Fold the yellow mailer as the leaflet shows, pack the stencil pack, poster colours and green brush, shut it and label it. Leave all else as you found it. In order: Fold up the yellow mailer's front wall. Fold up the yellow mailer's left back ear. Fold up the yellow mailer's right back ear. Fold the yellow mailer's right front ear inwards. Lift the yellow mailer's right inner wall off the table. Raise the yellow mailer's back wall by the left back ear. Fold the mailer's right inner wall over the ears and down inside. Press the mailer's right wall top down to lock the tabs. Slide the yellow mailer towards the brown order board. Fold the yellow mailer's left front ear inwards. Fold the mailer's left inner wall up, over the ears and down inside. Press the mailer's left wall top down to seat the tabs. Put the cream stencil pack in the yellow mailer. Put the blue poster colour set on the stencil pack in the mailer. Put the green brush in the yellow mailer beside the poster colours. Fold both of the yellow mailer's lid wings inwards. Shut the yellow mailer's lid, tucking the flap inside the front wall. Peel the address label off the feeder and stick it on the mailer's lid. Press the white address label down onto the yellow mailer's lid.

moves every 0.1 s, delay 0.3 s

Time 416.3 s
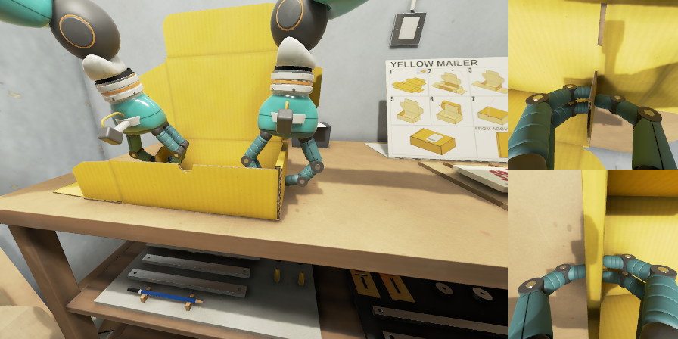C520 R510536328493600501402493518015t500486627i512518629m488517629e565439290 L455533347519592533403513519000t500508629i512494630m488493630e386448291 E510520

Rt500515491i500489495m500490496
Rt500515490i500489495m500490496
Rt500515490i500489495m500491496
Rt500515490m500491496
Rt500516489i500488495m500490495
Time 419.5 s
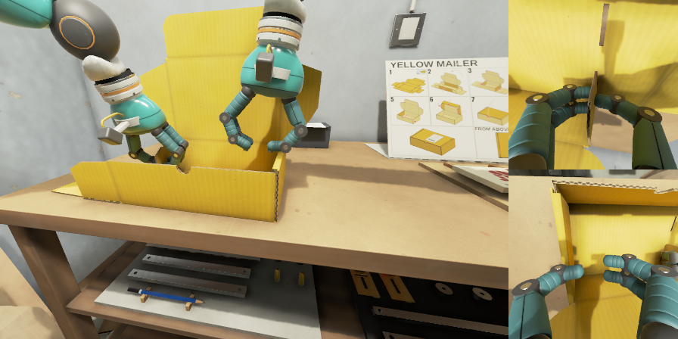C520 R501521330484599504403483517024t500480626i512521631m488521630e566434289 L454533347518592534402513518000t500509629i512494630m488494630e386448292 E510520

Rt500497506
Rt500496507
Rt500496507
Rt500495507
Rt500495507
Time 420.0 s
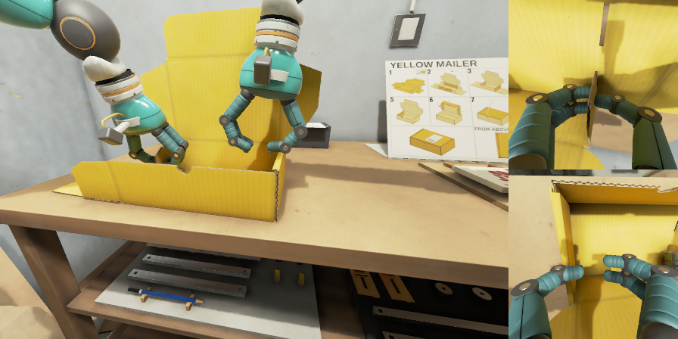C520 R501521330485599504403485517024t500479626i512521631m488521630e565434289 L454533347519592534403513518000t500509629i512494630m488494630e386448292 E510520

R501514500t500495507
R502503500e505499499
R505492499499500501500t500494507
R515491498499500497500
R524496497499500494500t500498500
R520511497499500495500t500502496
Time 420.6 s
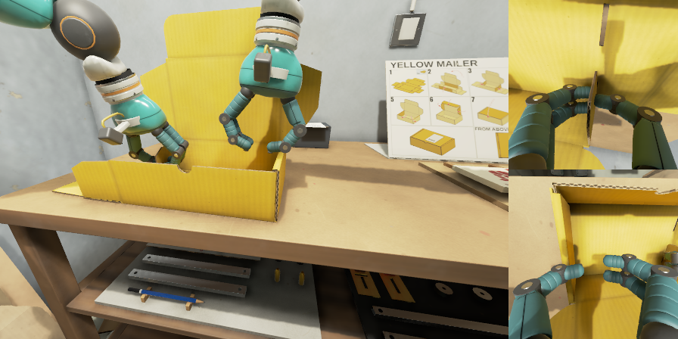C520 R502520330485599503403485517026t500478632i512521631m488521630e566432288 L455533347519592533403513518000t500509629i512493630m488493630e386448291 E510520

R510523499499500497500t500504495
R504529500e495512506
R501527500e494510505
R500517500
hold
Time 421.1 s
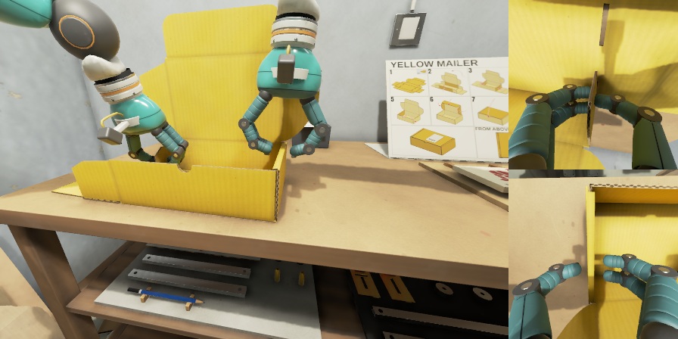C520 R510525328493600501402493518027t500477631i512521631m488521630e567434288 L454533347519592533403513518000t500509629i512494630m488494630e386448291 E510520

hold
hold
R500501500t500505500i500495500m500495500 Lt500492496i500510493m500508497
L500505499t500501500i500501500m500501500
Ri500495500m500495500 Lt500502500i500499500m500499500
Rt500503499i500495500m500495500 L499506499t500502500i500497500m500497500
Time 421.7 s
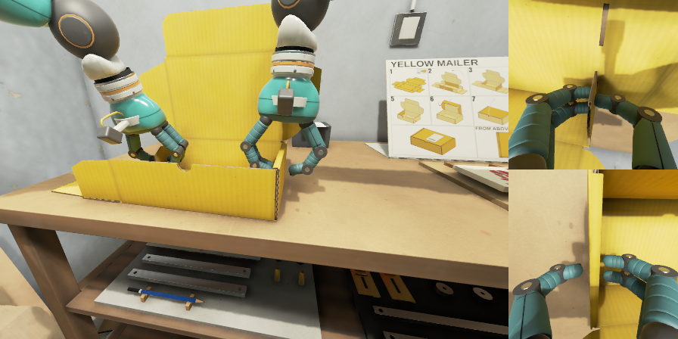C520 R510530328493600501402493518026t500478630i512521631m488521630e566435289 L454533347519592533403513518000t500509629i512494630m488494630e386448291 E510520

Rt500503499i500495500m500495500 Lt500503500i500496500m500496500
Rt500503500i500495500m500495500 Lt500508501i500491500m500491500
Rt500503500i500495500m500495500 Lt500515501i500484500m500484500
Rt500504500i500495500m500495500 L500498499t500519502i500480501m500480501
Rt500499500i500500499m500495500 L498486495t500514501
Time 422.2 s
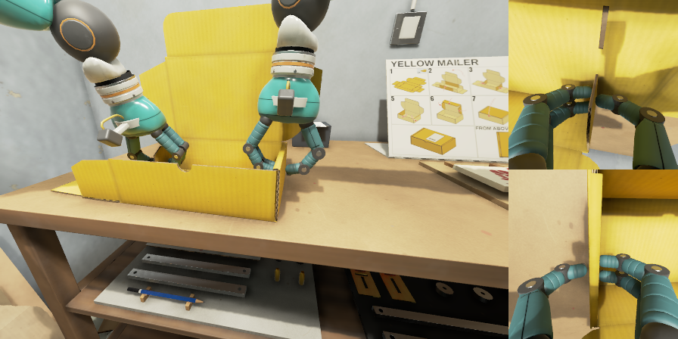C520 R510530328493600501402493518011t500484629i512513631m488513630e566435289 L454534346519593532403514518005t500513629i512490630m488490630e386448291 E510520

Rt500503498i500496498m500498499 L497472491500501500500i500491500m500491500
Rt500511493i500490494m500492495 L497467488499508501500t500503500
Rt500518488i500485491m500487491 L498469487498517502500
Rt500519486i500485490m500486490 L501479489498525504500t500500499
R501500501t500519486i500484490m500484490 L504489493498530504500
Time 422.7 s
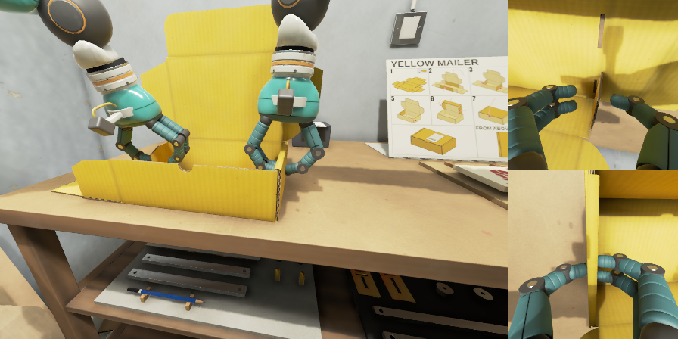C520 R510530328493600501402493518006t500486629i512510631m488508631e566435289 L454526344519593532403513520046t500532630i512469631m488469631e382445286 E510520

R511500507 L505496494497532504500e504497504
R523500513 L505497494497533505500e507496507
R528500515 L506497494498533505500e508497508
R528501514 L506497493498533504500
R528500514 L505497493497533504500
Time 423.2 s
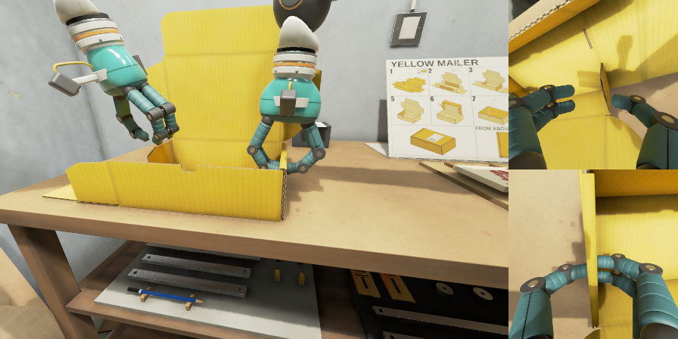C520 R514531330493600502402493518004t500487629i512508630m488508630e570436289 L455518338525595516425509566047t500533630i512468630m488468630e383443286 E510520

R527500514 L505497494497532505500
R526500514 L506497494498532505500
R523500512 L506497494498531504500
R514500507 L505498494498528504500e514497511
R504500502500499500500 L504499495498524503500
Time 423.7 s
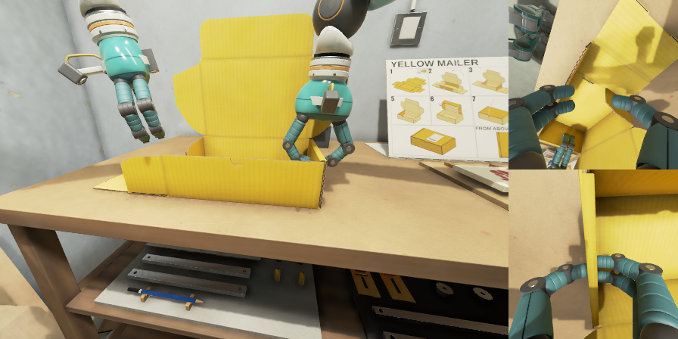C520 R529531338493600501402493518004t500487629i512508630m488508630e579440288 L458516334520598497477508597047t500533630i512468630m488468630e388443292 E510520

L502499497499515502500
hold
hold
R500500500
hold
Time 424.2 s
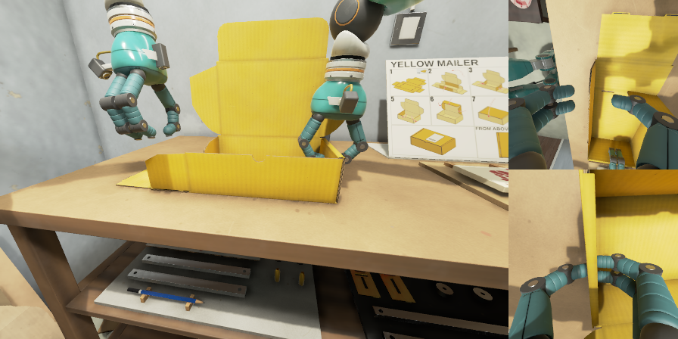C520 R534531341493600501402493517004t500487629i512508630m488508630e581441288 L459515331511598487517511598047t500533630i512468630m488468630e393443296 E510520

R500499500 L501500499
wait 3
Ri500484491m500483489 B500498500
B501494500
B502488500
B502481500
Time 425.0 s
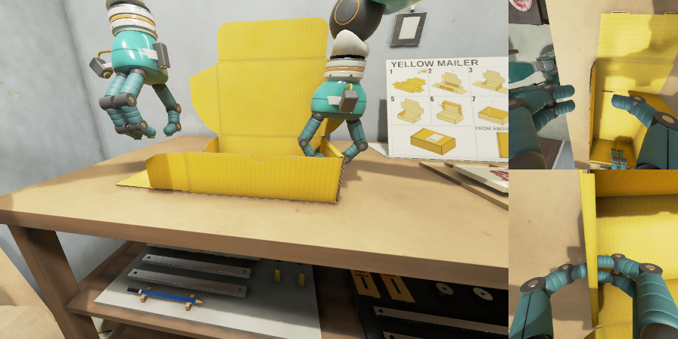C520 R534531341493600501402493517004t500487629i512508630m488508630e581441287 L460515331511599487517511598047t500533630i512468630m488468630e393443296 E510520

B503475500
B504471500
B504468500
B504466500
B504466500
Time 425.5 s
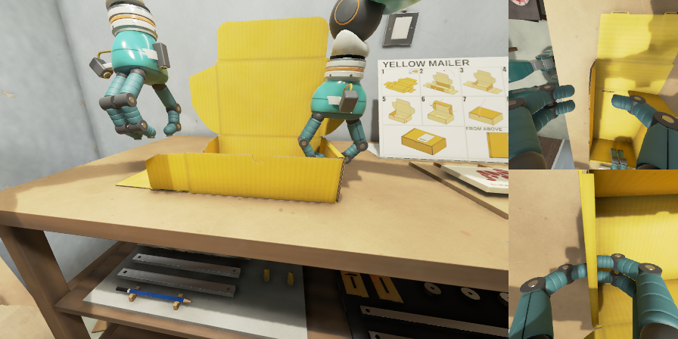C520 R534530341493600501402493517004t500487629i512508631m488508630e582441288 L460515331512599487517511598047t500533630i512468630m488468630e395443296 E510520

B504468500
B503471500
B503475500
B503479500
B502485500
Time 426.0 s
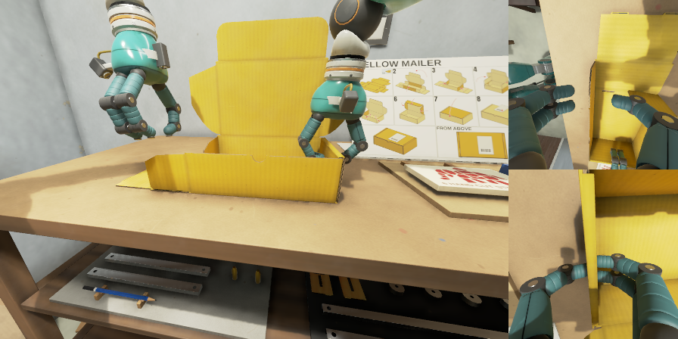C520 R534531341493600501402493517004t500487629i512508631m488508630e582441287 L460515331511599487517511598047t500533630i512468630m488468630e394443296 E510520

B501491500
hold
hold
hold
hold
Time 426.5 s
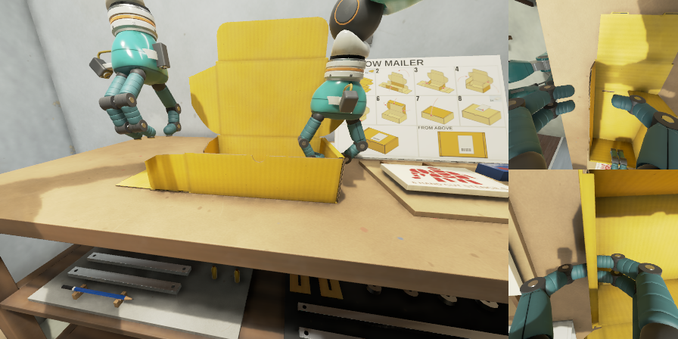C520 R534531341493600501402493517004t500487629i512508631m488508630e580441288 L460515331511599487517511598047t500533630i512468630m488468630e393443296 E510520

hold
hold
hold
R500503500500500499500 L494506490500499500500
R499506500 L490513482500497500500
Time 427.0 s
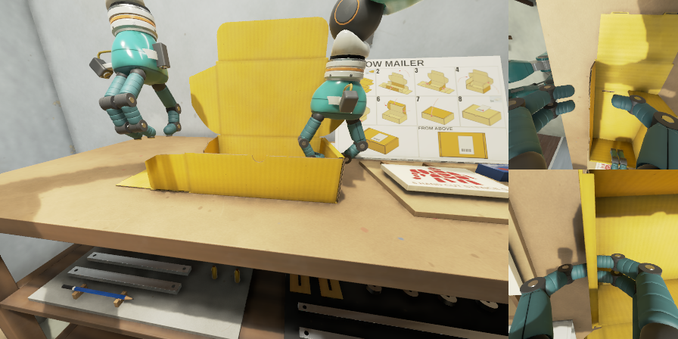C520 R534531341493600501402493517004t500487629i512508631m488508630e580441288 L460515331511599487517511598047t500533630i512468630m488468630e393443296 E510520

R499507500500500498500 L491523485
R499509500 L495530495
L499530505
R500509499 L502524514
L504513523e513506512
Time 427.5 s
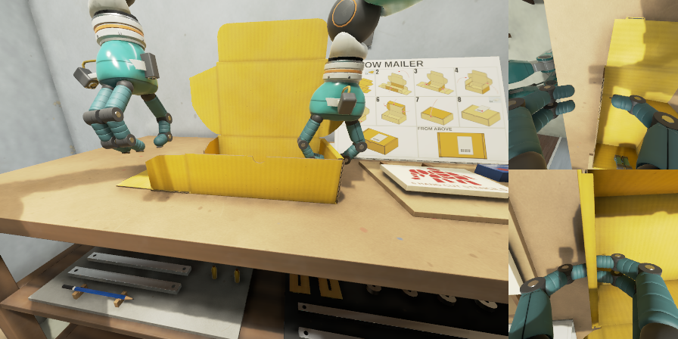C520 R534531341495600502402495517004t500487629i512508630m488508630e579441288 L457523326512599488514510598047t500533630i512468630m488468630e389446294 E510520

L506504528e516503513
L511500530e519502514
L515500528
L522500521
L528500514m500501500
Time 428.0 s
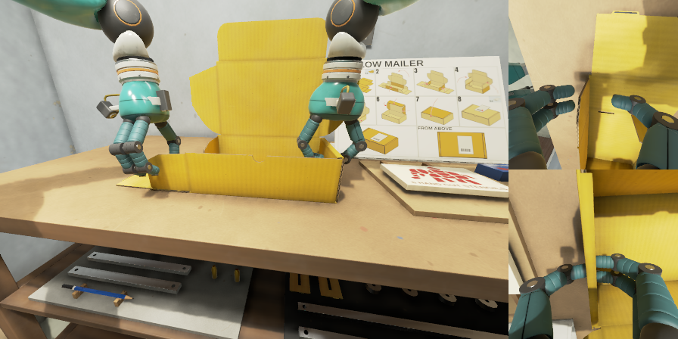C520 R534531341495600502402495517004t500487629i512508630m488508630e579441288 L459531336512598487514511598047t500533630i512468630m488468630e397450301 E510520

L531500506
L532500499m500501500e522499510
L532500496e521496508
L533500495m500501500
L531501494
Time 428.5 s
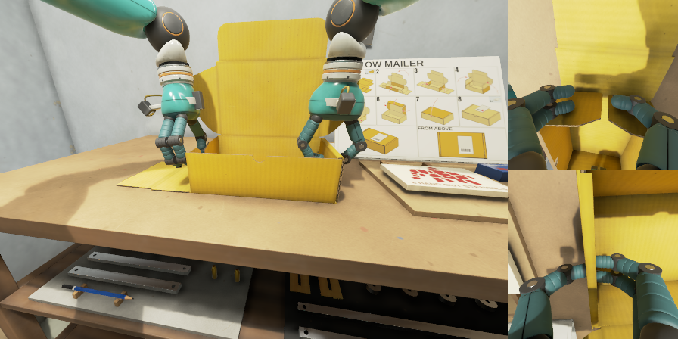C520 R534531341496600502402495517004t500487629i512508630m488508630e579441288 L472531343512598487515511598047t500533630i512468630m488468630e409452308 E510520

L527501495
L515501498
L505501500m500498501
Lt500501500
Lm500497501
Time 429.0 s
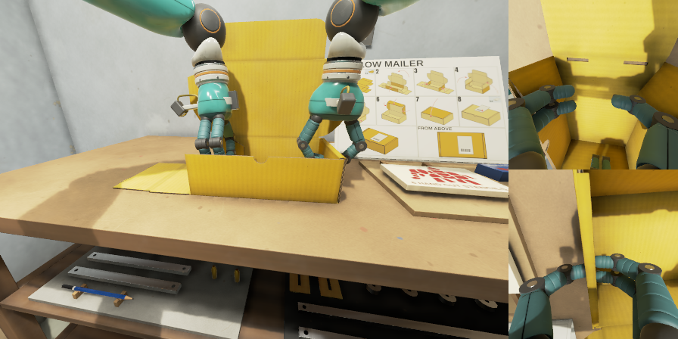C520 R534531341495600502401495516004t500487629i512508630m488508630e579441288 L488530341512598487514511598046t500533629i512469630m488470630e419452311 E510520

hold
L500498500
L500484500m500497500
L498469501500499499500m500496500
L490463503498491499500e487481492
L480464504495483498500m500501500e482481489
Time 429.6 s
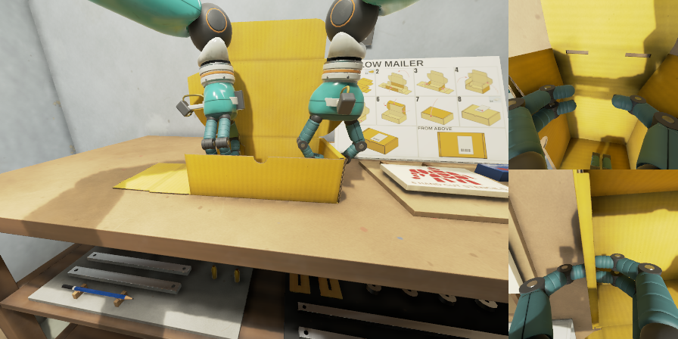C520 R534531341495600502401495516004t500487629i512508630m488508630e579441288 L488529340512598487514511598047t500533629i512469630m488470631e419451311 E510520

L471473505492476497500
L465484505491470497500t500499500
L462489505490468497500
L462493505490468497500
L463498505490468497500e471499481
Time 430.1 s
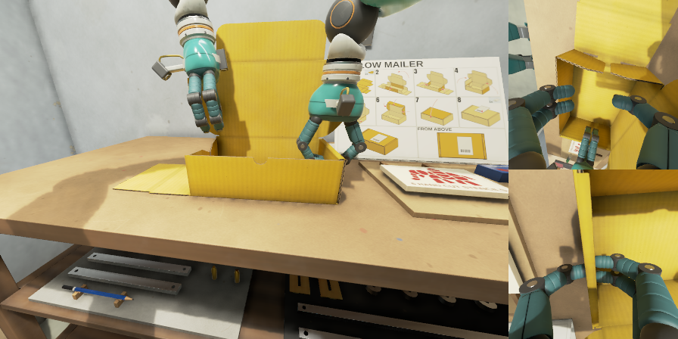C520 R534531341495600502401495516004t500487629i512508630m488508630e579441288 L478512342520597484486519597048t500533629i512469630m488468631e406444305 E510520

L463502505490469497500e472499479
R501505500499501501500 L463508505491469497500e473504480
R501502500499501503500 L462515504490468497500e475506481
R502501500500501506500i500484490m500484490 L462521504490468496500
R503500499500500509500 L463527504491470497500
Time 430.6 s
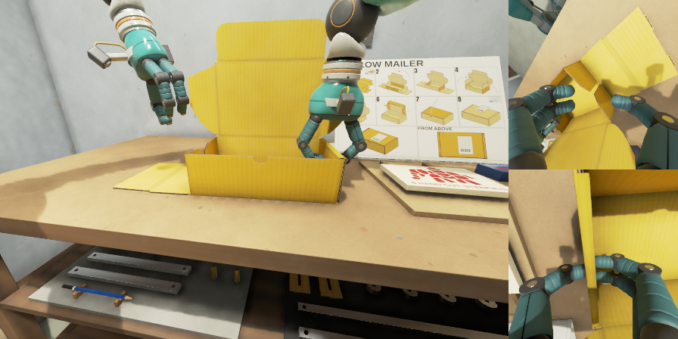C520 R534531341495600502401495516004t500487629i512508630m488508630e580441288 L458510344536592484435537567047t500533629i512469630m488468631e390445294 E510520

R504500499501500510500 L470533502493475498500
R504501500501501509500 L479536501495480498500
R502501500500500506500 L490535500497489499500
L500530500e504507506
L515517499500500500500
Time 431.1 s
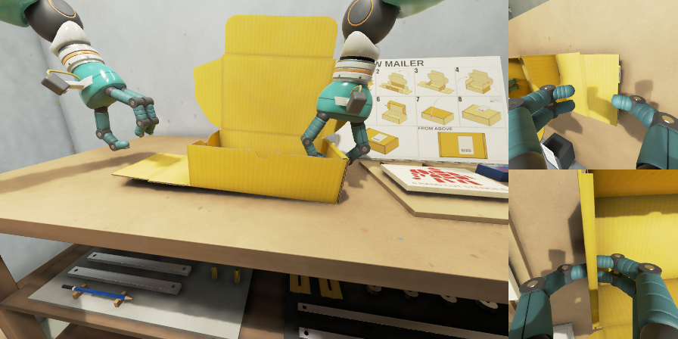C520 R535531341482598503403482516004t500487629i512508630m488508630e588444285 L440524346549587492415549517047t500533629i512469630m488468631e380451286 E510520

L527505497
L533502496t500501500
R500501500500500500500 L532500496
R499502500500500496500 L526487496
R498503501499500493500e483493505 L520473498e503487499
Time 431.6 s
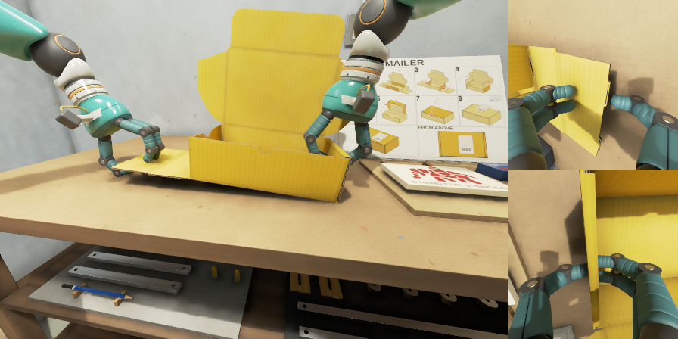C520 R535530341479598503404479516004t500487629i512508631m488508630e589444285 L446533345549587494414550510047t500532629i512469630m488468631e383452290 E510520

R497504501499501491500 L518467498501500502500e506481500
R496505501499501491500 L522468497500500505500
R496506500499500492500 L529471497501501510500t500497500
R497506500499500493500 L533475497502501515500
L536481497502500518500t500497500
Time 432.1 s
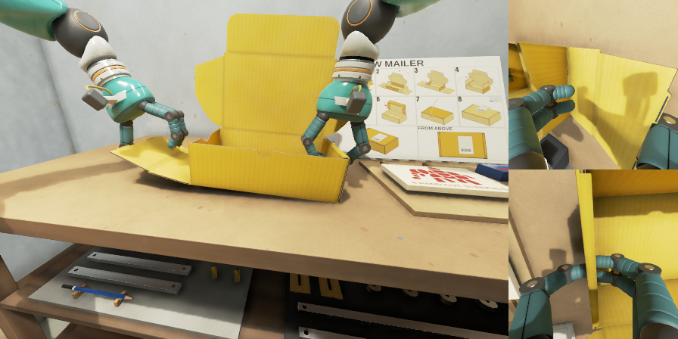C520 R535531341490600502402490517004t500487629i512508630m488508630e581441288 L458523344547588495413547510050t500535630i512469630m488468631e387445292 E510520

R498506500 L536487497502500519500t500497500
L533492497502500518500e548478518
R499506500499500499500 L525495498502500513500t500498499
L504488504500500502500
L483479510499500492500
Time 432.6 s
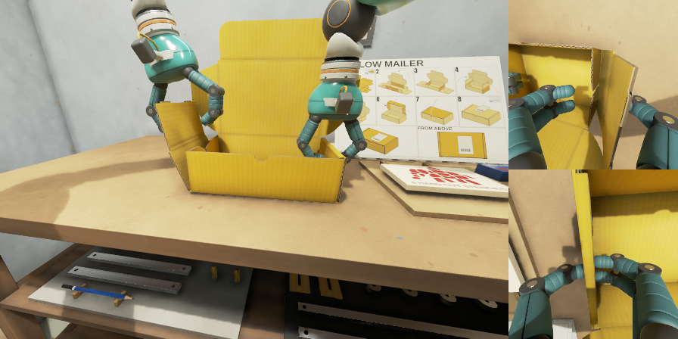C520 R534531341498600501401498517004t500487629i512508630m488508630e578440289 L475512341519598498403519512047t500533630i512469630m488468631e408434302 E510520

L470470512499500490500
L465466510499500491500
L458475509498500490500
L449490508498500488500t500501500e463511477
L443510507498500485500e462517475
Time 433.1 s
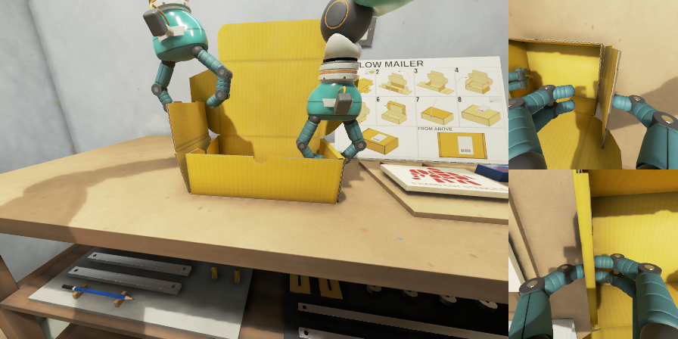C520 R534531341499600501401498517004t500487629i512507630m488508630e577441289 L470501345522598498403522512046t500532629i512469630m488468631e400433296 E510520

L443525507498500482500e466522477
L445534507497500480500
L451538507498500481500
L465546505498500483500
L480551503499500486500
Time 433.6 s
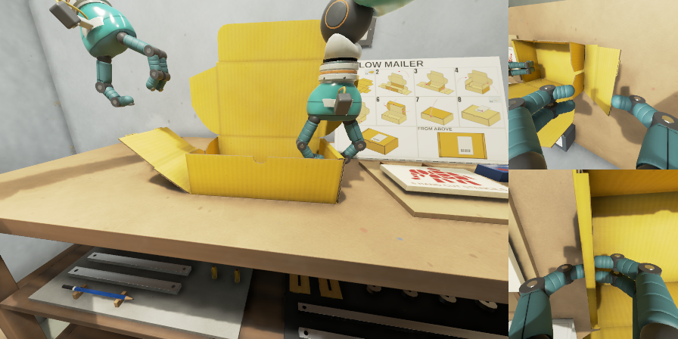C520 R534531341498600501401498517004t500487629i512508630m488508630e577441289 L442503348549587494413549510047t500532629i512469630m488468631e381444284 E510520

L491545502499500490500
Re498503502 L496532501499500494500e500524506
L499517500500500497500
L500506500
hold
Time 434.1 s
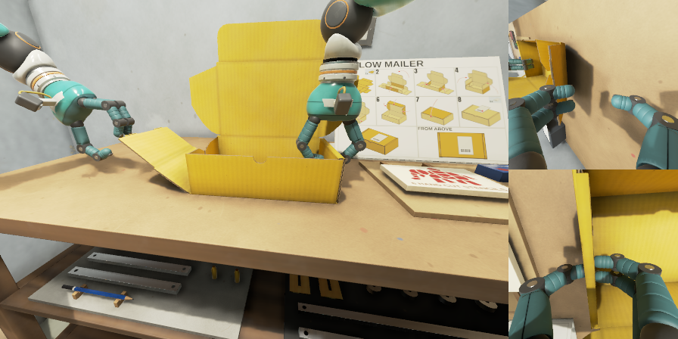C520 R534531341498600501401498517004t500487629i512508630m488508630e577441289 L429526350570571491430571508047t500532629i512469630m488468631e379458287 E510520

hold
L514501502500501500500e502504502
R499507500 L528500504e504508506
L530492502499501498500e502508503
L527484499499501495500e499508500
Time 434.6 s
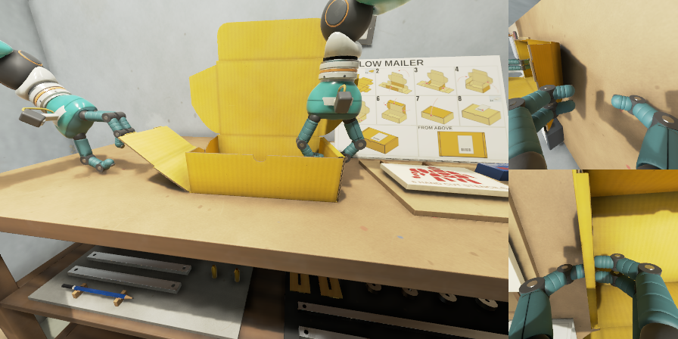C520 R534531341498600501401498517004t500487629i512508630m488508630e577440289 L429528350571569492431572509047t500532629i512469630m488468631e379460287 E510520

L528485498499500494500e498508498
L531489497499500494500e499509499
L532494497499500494500e501513502
L533497496499500494500e502515503
L534498496499500495500
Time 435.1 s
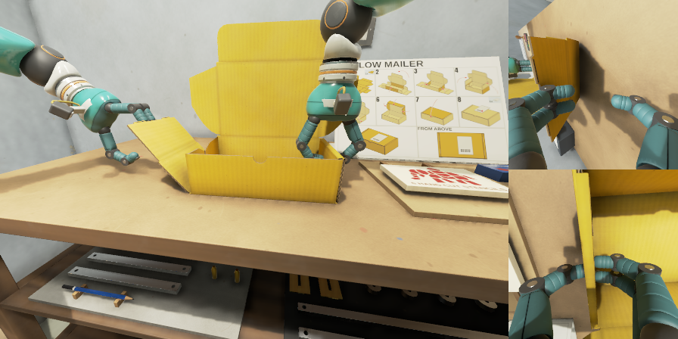C520 R534531341498600501401498517004t500487629i512507630m488508630e577441289 L446523350576564490436577509047t500532629i512469630m488468631e380465288 E510520

L534497497500500496500
L533496497e506509506
L530497497500500501500
L527501497500500505500m500499499
L524504498501500510500
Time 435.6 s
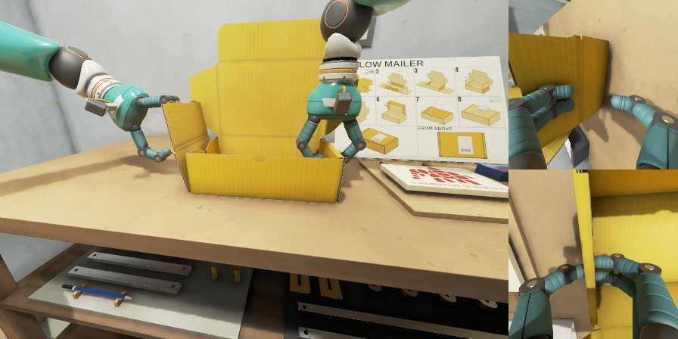C520 R534531341498600501401498517004t500487629i512507630m488508630e577440289 L464520347581557489443582508047t500532629i512469630m488469631e382471291 E510520

L521510498502500513500
L517513498502500514500i500497502m500498501
L510511499501500509500m500498502
Rt500520486m500485491 L503506500i500497503m500500501
hold
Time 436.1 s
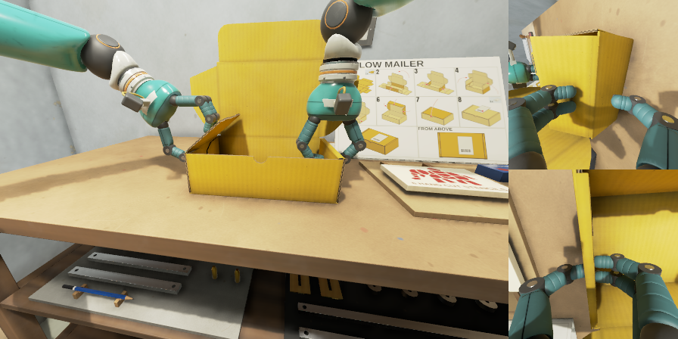C520 R534531341498600501401498517004t500487629i512507630m488508630e577441289 L477522346572569490432572510046t500532629i512471629m488469629e388469296 E510520

L500502500500500501500
hold
hold
L503506501501500508500t500497500i500503500m500503499
L506510501502501516500i500504499
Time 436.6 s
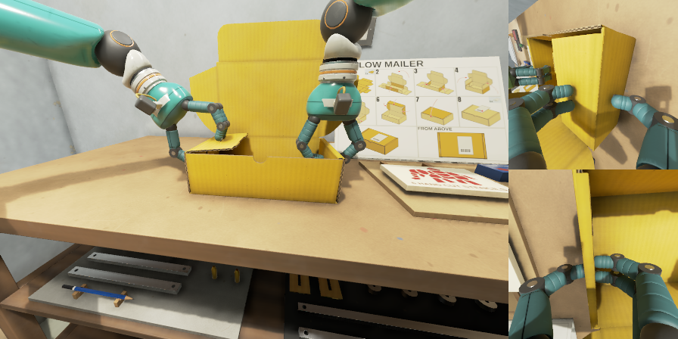C520 R534531341498600501401498517004t500487629i512507630m488508630e577441289 L479524345568573491428568510048t500533629i512467631m488468631e389468297 E510520

L505511501502501518500
L504513501502500518500e521487514
L502514501502500518500i500501501
L500514500502500517500
L498515500502500516500t500496500i500503500m500503501
